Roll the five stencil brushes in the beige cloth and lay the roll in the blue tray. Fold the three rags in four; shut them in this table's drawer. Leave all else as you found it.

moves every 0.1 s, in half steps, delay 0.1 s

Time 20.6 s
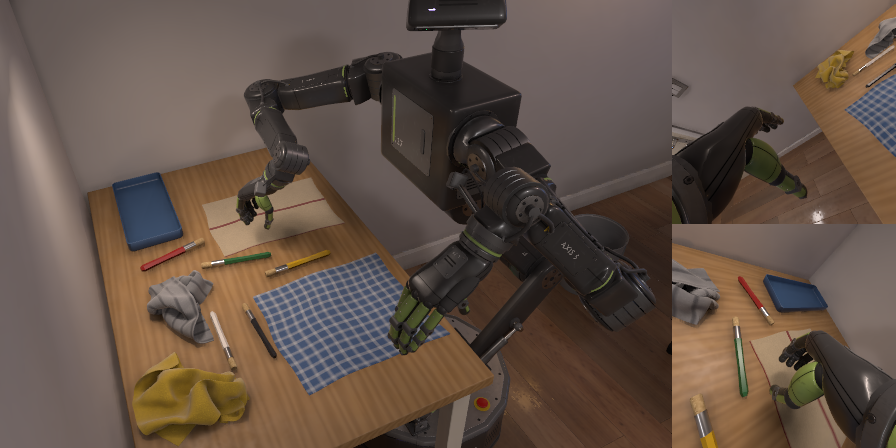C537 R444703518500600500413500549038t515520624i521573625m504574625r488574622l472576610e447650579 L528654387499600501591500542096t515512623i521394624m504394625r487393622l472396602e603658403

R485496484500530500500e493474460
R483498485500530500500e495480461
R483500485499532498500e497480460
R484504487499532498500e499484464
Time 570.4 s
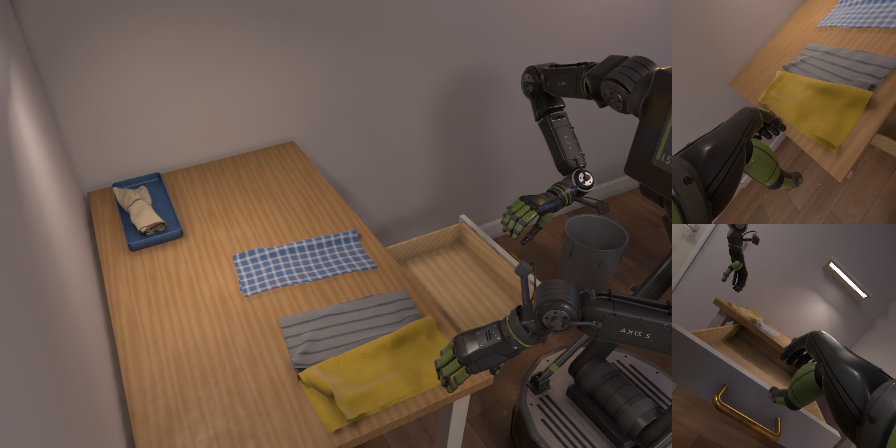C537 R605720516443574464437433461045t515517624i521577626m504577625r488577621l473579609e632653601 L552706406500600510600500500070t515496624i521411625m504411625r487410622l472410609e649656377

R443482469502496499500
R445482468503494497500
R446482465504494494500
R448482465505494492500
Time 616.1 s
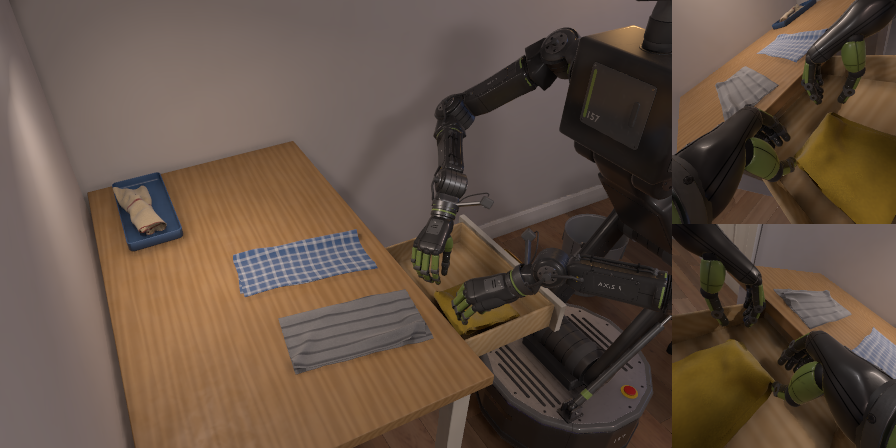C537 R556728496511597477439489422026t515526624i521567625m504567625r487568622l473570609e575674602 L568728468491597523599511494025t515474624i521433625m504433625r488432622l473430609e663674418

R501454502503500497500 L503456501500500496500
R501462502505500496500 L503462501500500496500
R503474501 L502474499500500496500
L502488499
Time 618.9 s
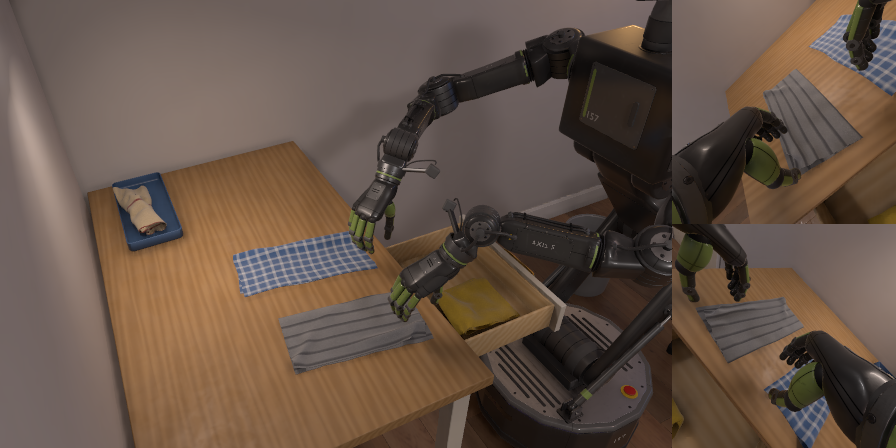C537 R517700492504600492432497427048t514515624i521578626m504578625r487579622l473581609e561655585 L533706449498600505597501522059t515491624i521416625m504416625r488416622l473413609e631660428

B524504500
B536506501
B543507501
B545507501
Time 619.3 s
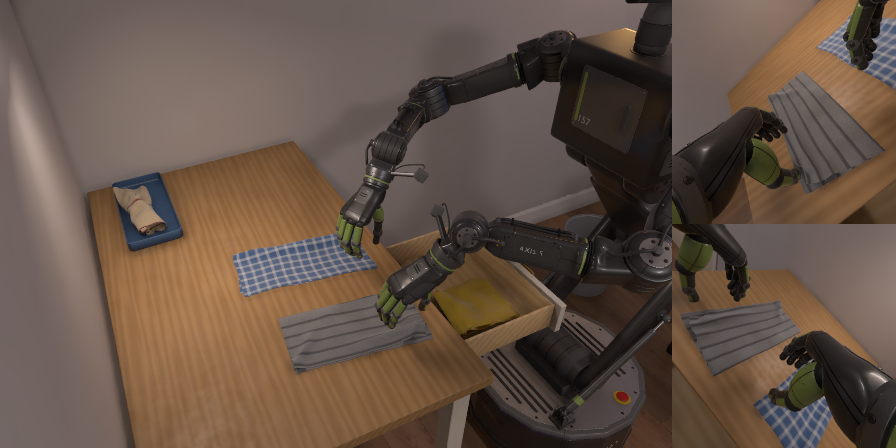C537 R508700486504600492432497427048t514515624i521578626m504578625r487579622l473581609e554655580 L524705443498600504597501523059t515491624i521416625m504416625r488416622l473413609e624660423

B541507500
B534506500
B523504500
B510501501
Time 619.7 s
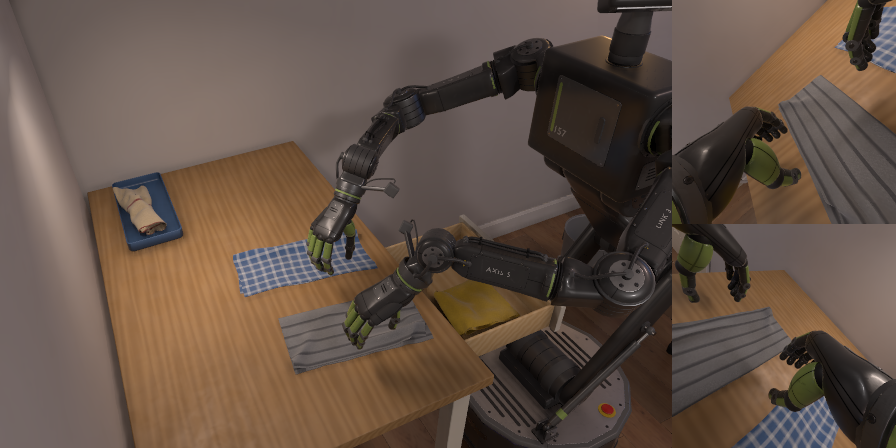C537 R493701475504600492432497427048t514515624i521578626m504578625r487579622l473581609e537655569 L509706432498600505597501522059t515491624i521416625m504416625r488416622l473413609e608660411

hold
hold
hold
hold
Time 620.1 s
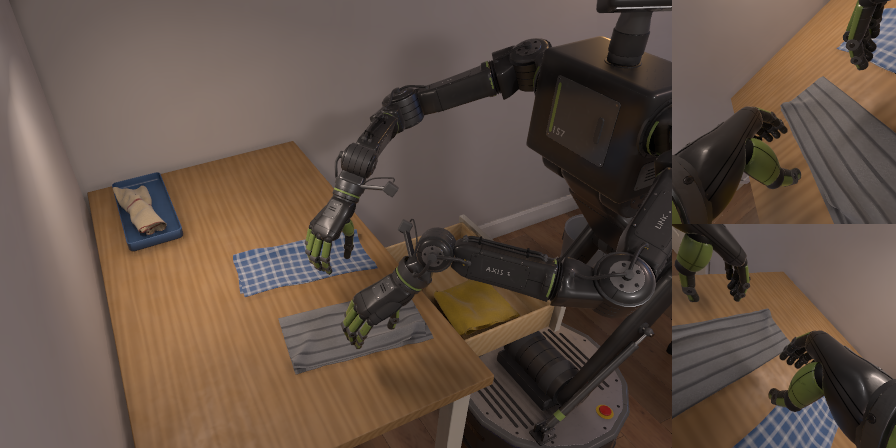C537 R494700476504600492432497427048t514515624i521578626m504578625r487579622l473581609e537655569 L510705432498600504597501523059t515491624i521416625m504416625r488416622l473413609e608660411

hold
hold
hold
hold
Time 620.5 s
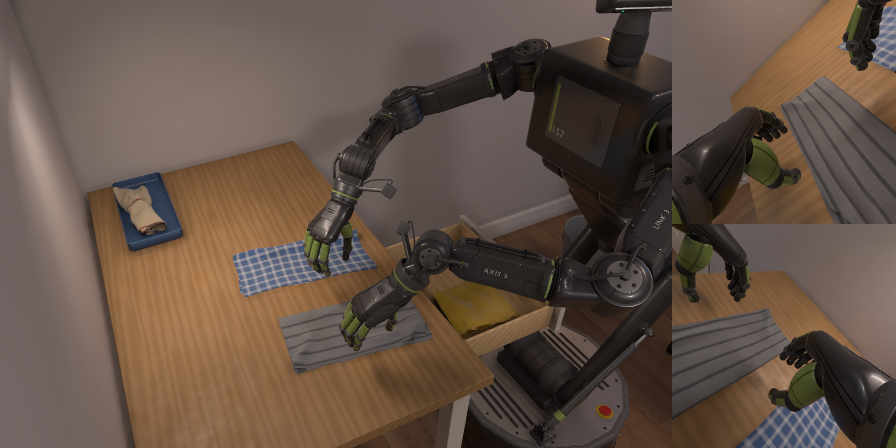C537 R493701475504600492432497427048t514515624i521578626m504578625r487579622l473581609e537655569 L509706432498600505597501523059t515491624i521416625m504416625r488416622l473413609e608660411

hold
L499504503500502500500
L494512507500504500500
L493520509498506501500
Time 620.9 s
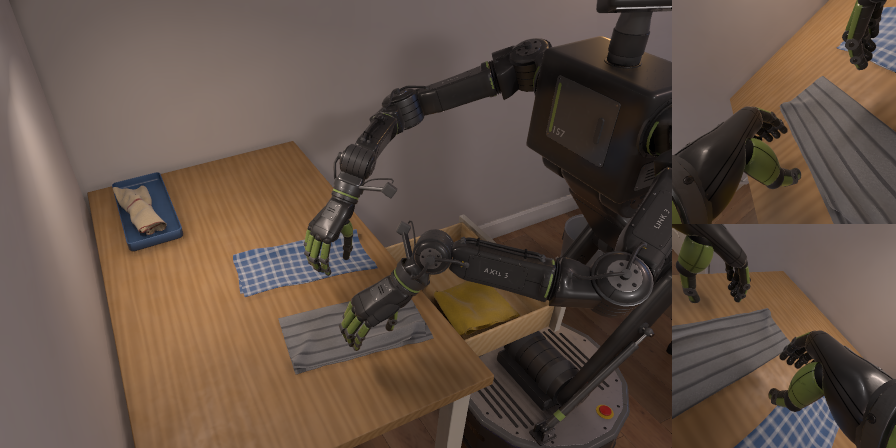C537 R493701475504600492432497427048t514515624i521578626m504578625r487579622l473581609e537655569 L508707432498600505598501522059t515491624i521416625m504416625r488416622l473413609e607660412

L491522510498508501500
L492524507
L495526508500506500500
L498528507498506501500
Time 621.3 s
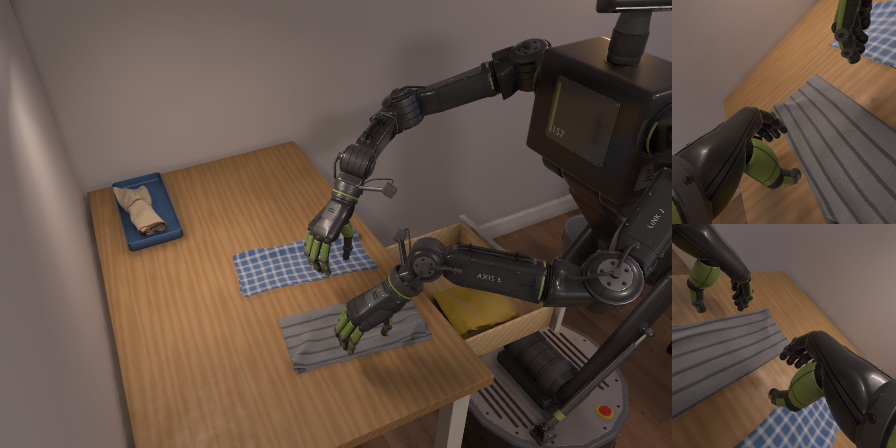C537 R493701475504600492432497427048t514515624i521578626m504578625r487579622l473581609e537655569 L506713434498600504599501516059t515491624i521416625m504416625r488416622l473413609e605662415

L501528504498504501500
L501524502
L501520502498502501500
L503510501
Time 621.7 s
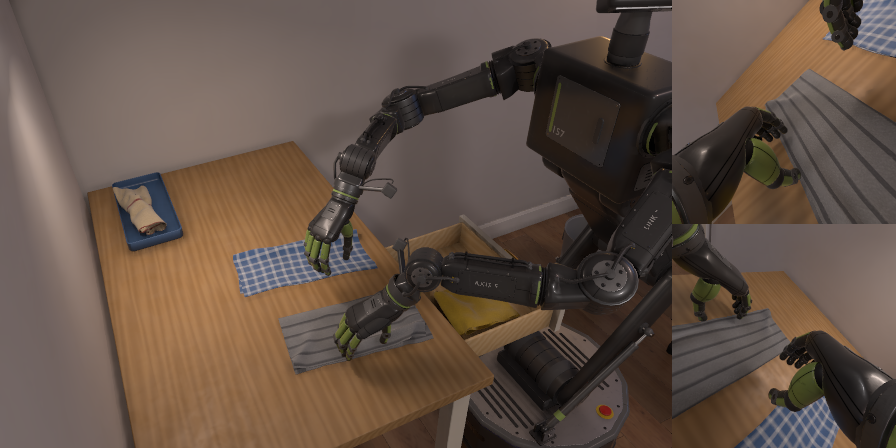C537 R493701475504600492432497427048t514515624i521578626m504578625r487579622l473581609e537655569 L506718435498600503599501514059t515491624i521416625m504416625r488416622l473413609e605664417

L503502501
L502498499500500500500
L503498501
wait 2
L502500499
L502508499
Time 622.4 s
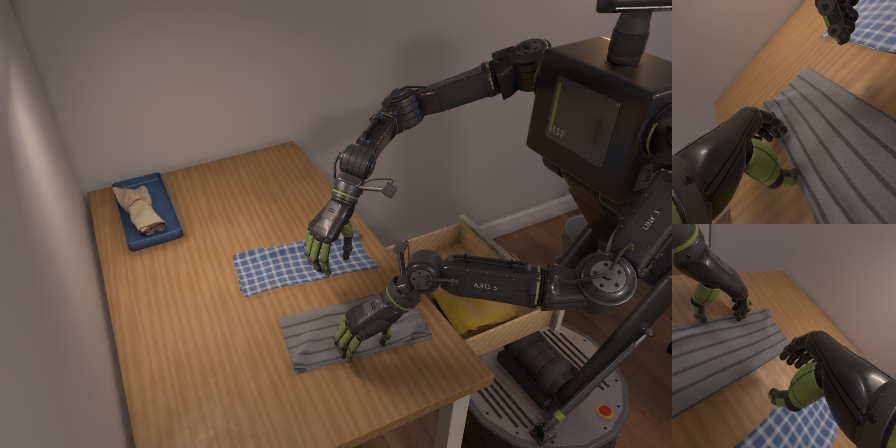C537 R493701475504600492432497427048t514515624i521578626m504578625r487579622l473581609e537655569 L506719435498600502599501514059t515491624i521416625m504416625r488416622l473413609e605664417

L503514501
L503516501
L503514501
L504514500m501499501
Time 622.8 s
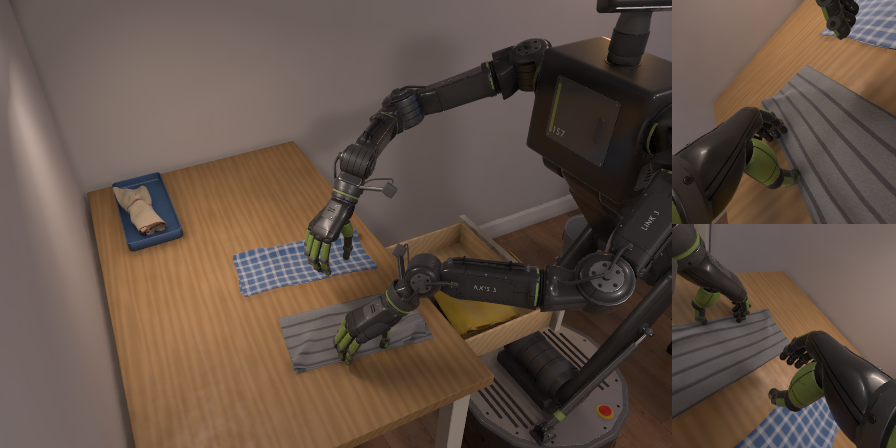C537 R493700475504600492432497427048t514515624i521578626m504578625r487579622l473581609e537655569 L506721435498600502599502514060t514492624i521416625m504417625r488416622l473413609e605665418

Lt501499500m501498501
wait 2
L504512500t501498501
L504510500m500497501
hold
Lt501497500
Lm500497501
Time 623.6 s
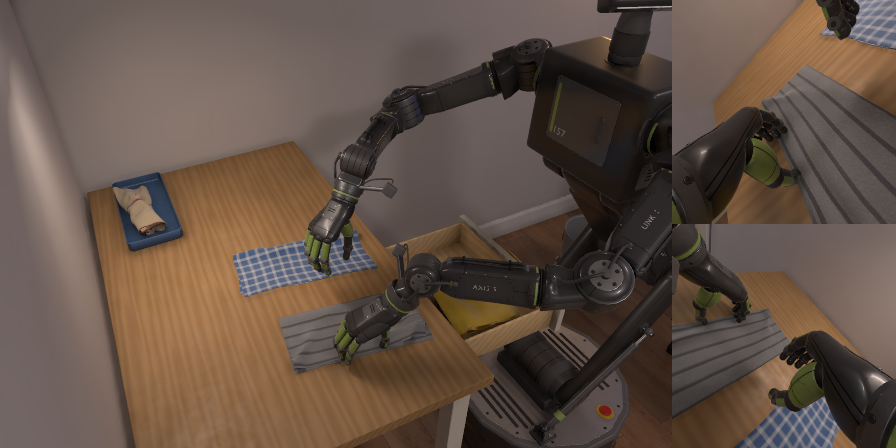C537 R493700475504600492432497427048t514515624i521578626m504578625r487579622l473581609e537655568 L506721435498600502599502514060t515491624i521416625m504417625r488416622l473413609e605665418

Lm500496501
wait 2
L504510500t501494500i500505500m500504501r500505500l500505500
hold
Lt500495500i500505500m500505500l500505500
L504510500t500495500i500505500m500505500r500505500l500504500
L503510501t500495500i500505500m500505500r500505500l500505500
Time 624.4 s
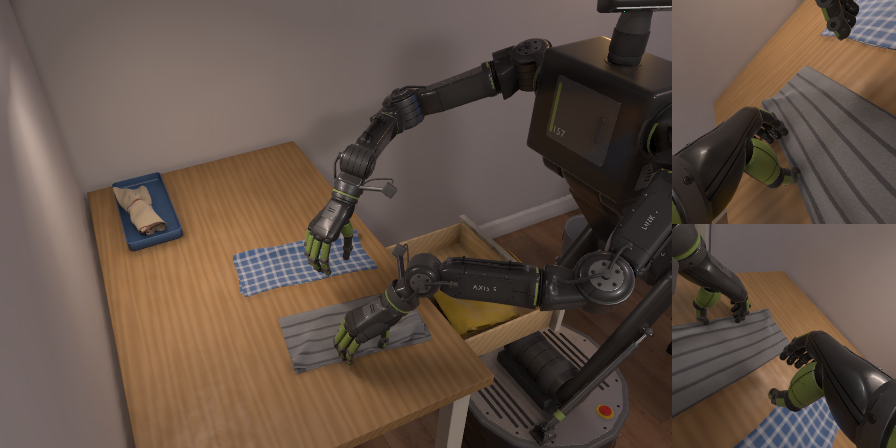C537 R493701475504600492432497427048t514515624i521578626m504578625r487579622l473581609e537655568 L505721435498600502599502514054t515489624i521421625m504419625r488420622l473418609e605665418

L502508499i500505500m500505500r500505500l500505500
L500508500i500505500m500505500r500505500l500505500
L500510500t501495500i500505500r500505500l500505500
L500510500t501494500i500504500m500504500r500506500l500505500
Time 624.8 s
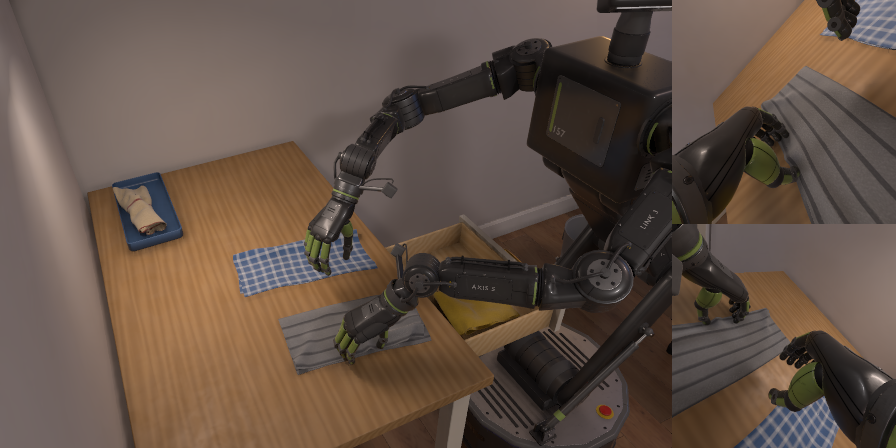C537 R493701475504600492432497427048t514515624i521578626m504578625r487579622l473581609e537655568 L505721435498600502599502514047t514488624i521426625m504424625r488426622l473424609e604665419

L500510500t501499500i500505500m500504500r500506500l500505500
L499508498i500505500m500504500r500506500l500505500
Li500505500m500504501r500506500l500505500
L502510499i500505500m500504501r500506500l500505500
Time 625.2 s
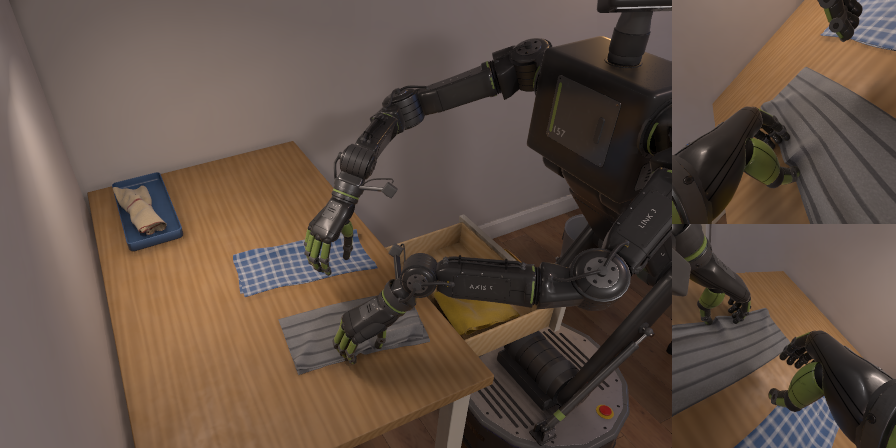C537 R493701475504600492432497427048t514515624i521578626m504578625r487579622l473581609e537655568 L504721435498600502599501514043t515489624i521433625m504429625r488434622l472431609e603664419

L502510499i500505500m500504501r500506500l500505500
L502510499i500505500m500504500r500506500l500505500
L502510499i500505500m500505500r500506500l500505500
L501510497i500506500m500505500r500506500l500505500
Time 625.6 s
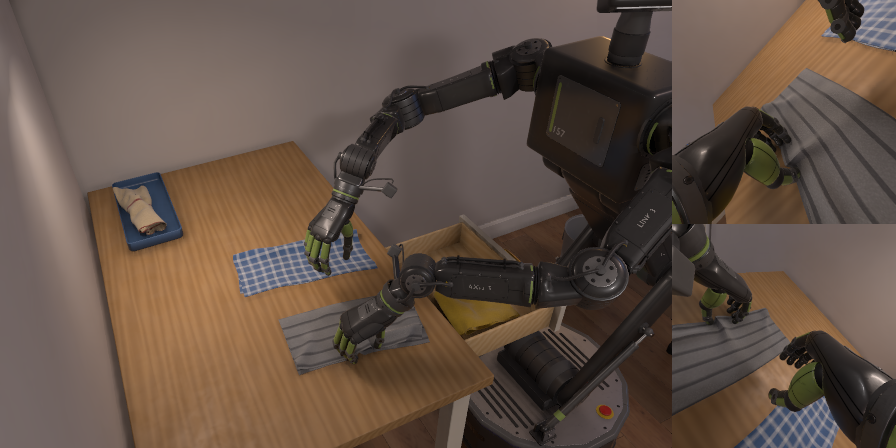C537 R493700475504600492432497427048t514515624i521578626m504578625r487579622l473581609e537655568 L503721435498600502599502514039t515490624i521437626m504433625r488440622l472437609e603664420

L501510497i500506500r500506500l500505500
L502510499i500506499m500504500r500506500l500505500
L502510499i500507499m500504500r500506499l500505500
L502510499i500506499m500504500r500506499l500506500
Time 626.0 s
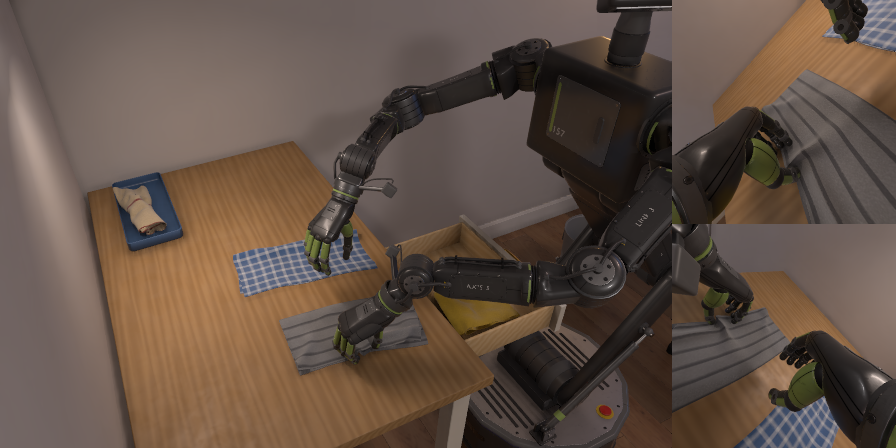C537 R493701475504600492432497427048t514515624i521578626m504578625r487579622l473581609e537655568 L502721434498600502599502514033t515490624i521443626m504439625r488448622l472443609e602664421

L502510499i500505500m500504501l500506500
L500510500i500505500m500504501l501505500
Li500505499
L502510499i500505499m500504501
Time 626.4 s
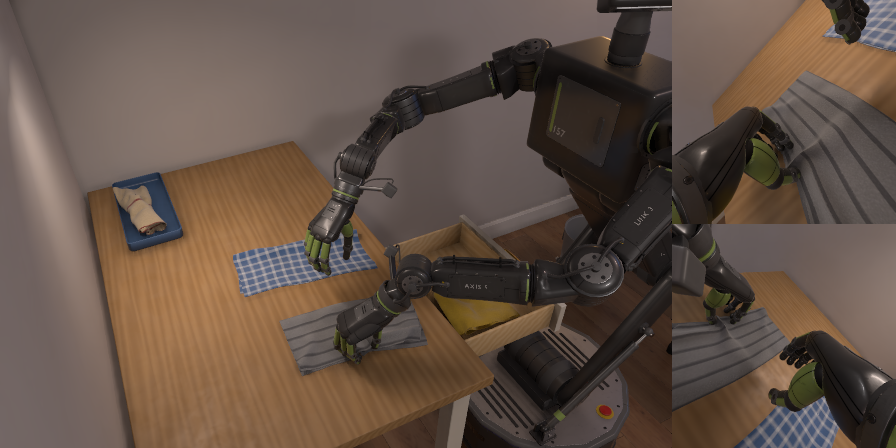C537 R493700475504600492432497427048t514515624i521578626m504578625r487579622l473581609e537655568 L501721434498600502599502514029t515490624i521449626m504444625r488453621l472449609e601664421

L501508497m500504501
L499508498m500504501
Lm500504501
L502510499t500492500i500498501m500502501
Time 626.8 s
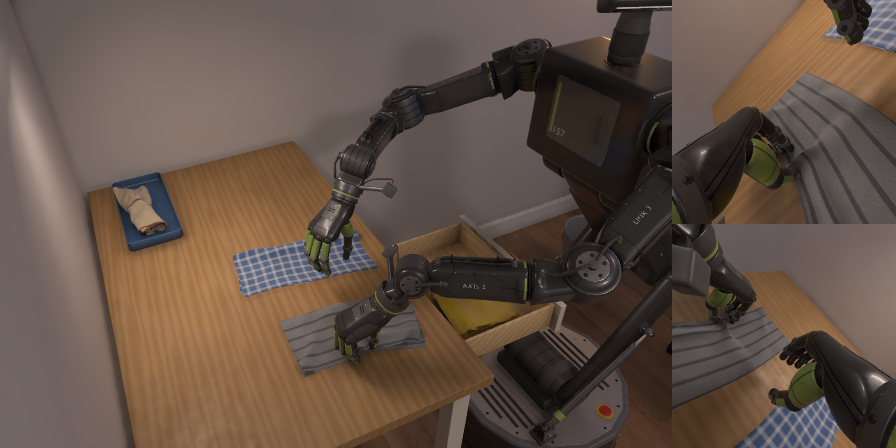C537 R493701475504600492432497427048t514515624i521578626m504578625r487579622l473581609e537655568 L500721434498600502599502514023t515490624i521454624m504450625r488453621l473451609e600663422

L502510499t500484499i499500500m500499500
L502510499t501479498i499504498m500500499
Lt501480498i499506498m500501500
L504508499m500502500
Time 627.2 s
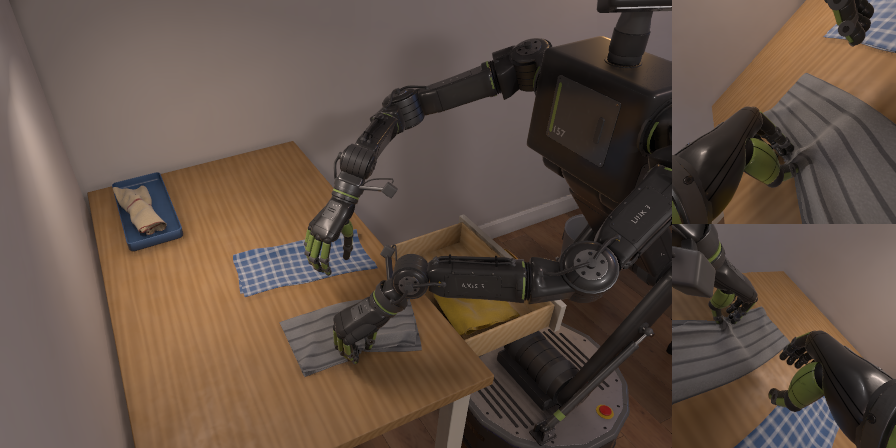C537 R493700475504600492432497427048t514515624i521578626m504578625r487579622l473581609e537655568 L500721434498600502599501514012t515480624i521454624m504452624r488453621l473451609e600663423

L504508499t501489499m500502500
Lt501490498m500503499
hold
Lt501490498
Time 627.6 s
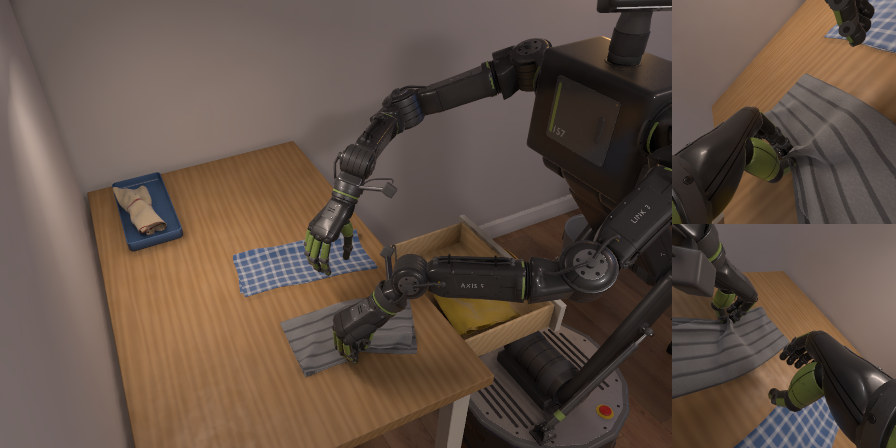C537 R493700475504600492432497427048t514515624i521578626m504578625r487579622l473581609e537655568 L500721434498600502599501514004t515473624i520455624m504454624r488453621l473451609e600663423

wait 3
Lt501488497i500505498m500503499
R501500497 L504508499502500499500t501482495i499508496m500504498
R505506490503506501500 L506502500508502503500t501481495
R507514480505514502500 L508496499514506508500t501481495
R509518475505516502500 L510492498519510510500
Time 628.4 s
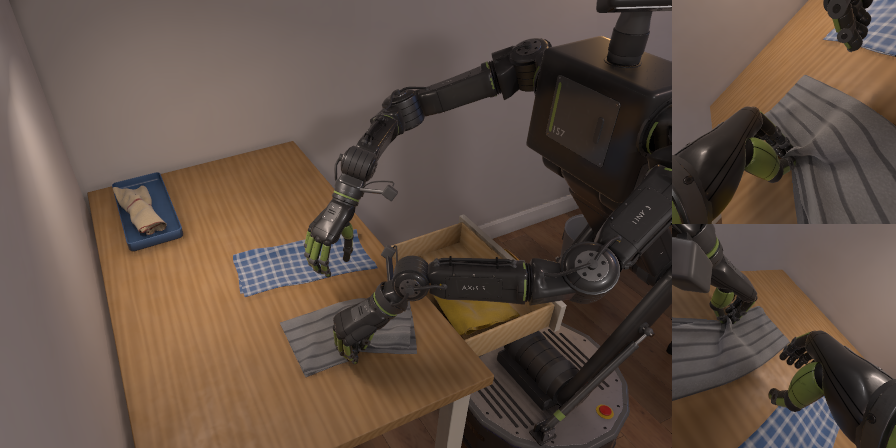C537 R494702474504600493430497429048t514515624i521578626m504578625r487579622l473581609e537655567 L500721434497600506599502513002t515472624i520454624m504454624r488453621l473451609e600663422

R509518475503516503500 L508490499521512509500t502482495m501504498
R510516477503516503500 L506490500521514509500
R511516479503516501500 L506492500519514510500
R509520479503516501500 L504494499518512508500
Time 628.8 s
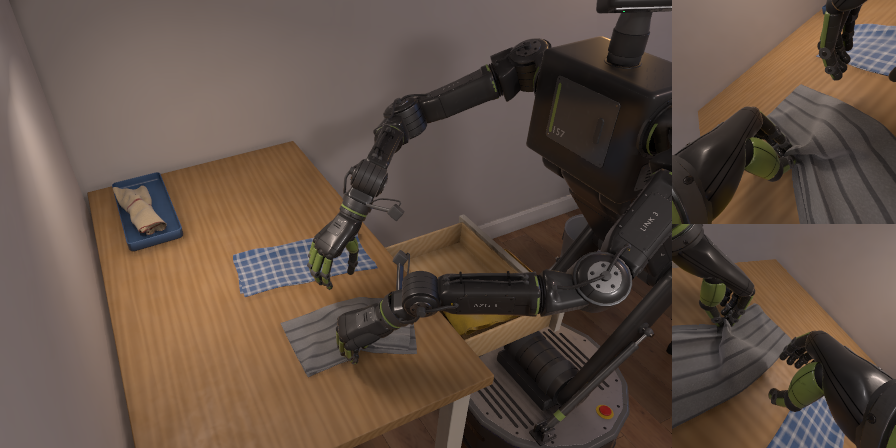C537 R495706468502600496421499439048t514515624i521578626m504578625r487579622l473581609e538658559 L501719434491597522600508503002t515471624i520453624m504454625r488453621l473451609e605666419

R508522482503516503500 L504494500517512506500
R510526481503518503500 L503494501517512506500
R510530481503518503500 L504496500517512506500
R509526484503516501500 L504496500515510505500
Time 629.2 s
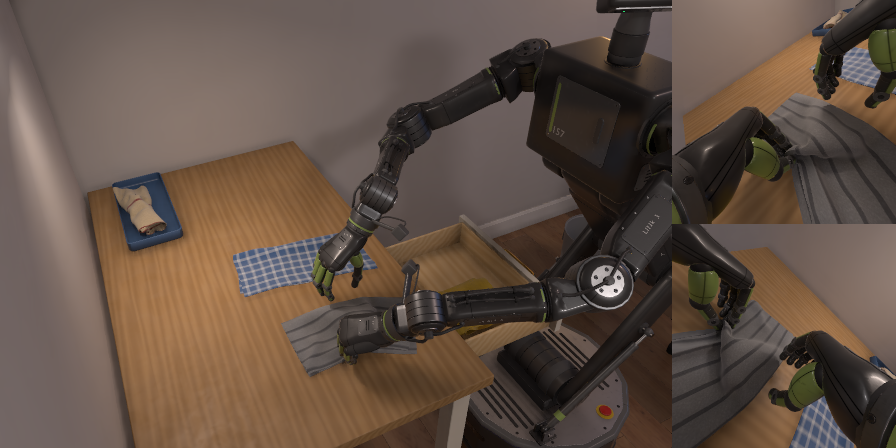C537 R497712464500600498415499448048t514515624i521578626m504578625r487579622l473581609e539660554 L501719434490594533599512497002t516471624i520453624m504454625r488454621l473451609e605667419

R506520489503512501500 L504498500511508502500
R504510494503506501500
hold
hold
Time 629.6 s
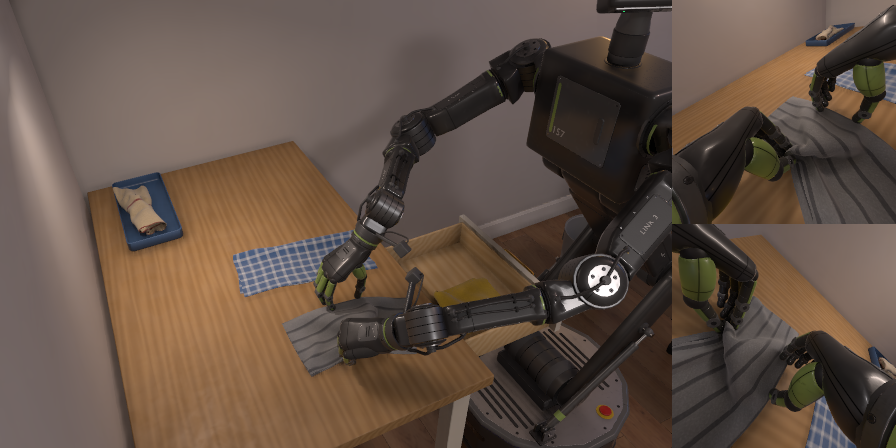C537 R497716462499600500411499454048t514515624i521578626m504578625r487579622l473581609e541663549 L501719435491591540599513493002t516471624i520453624m504454625r488454621l473451609e604667421

hold
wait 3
L505496502
hold
hold
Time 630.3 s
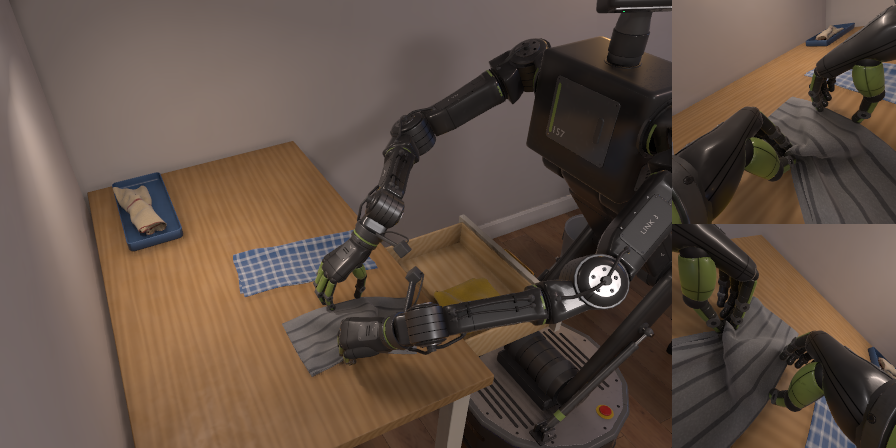C537 R497715462499600500411499454048t514515624i521578626m504578625r487579622l473581609e541663548 L502719435491591540599513493002t516471624i520453624m504454625r488454621l473451609e604667421

hold
R503504501
R503514501
R504520500
R504522500
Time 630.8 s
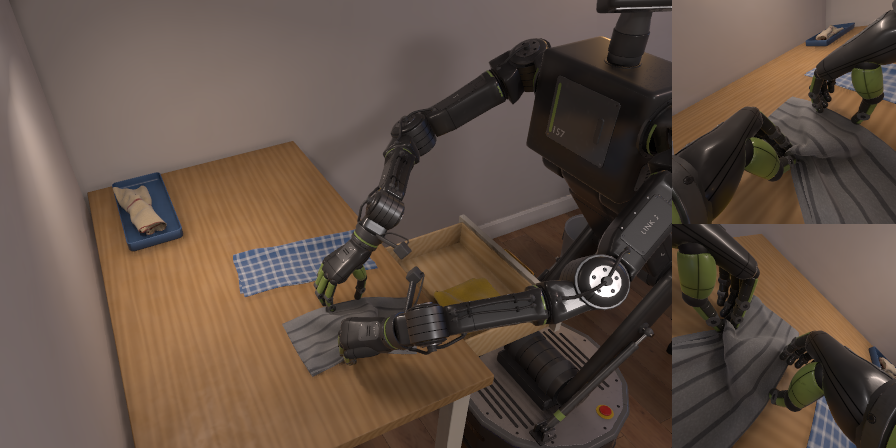C537 R498718462499600500411499454048t514515624i521578625m504578625r487579622l473581609e542664548 L502719435491591540599513493002t516471624i520453624m504454625r488454621l473451609e604667421

R504520500
R503516501
R503516501
R503518501t501501500
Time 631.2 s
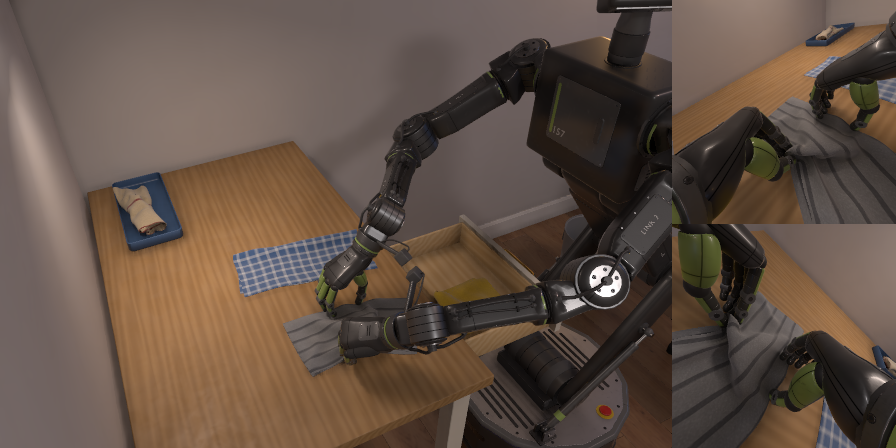C537 R498720462499600499411499454049t514514624i521578625m504578625r487579622l473581609e543665547 L502719435491591540599513493002t516471624i520453624m504454625r488454621l473451609e604667421

R503516503
R503514503t502502501
R503512503
R505510502t502503501i501501500
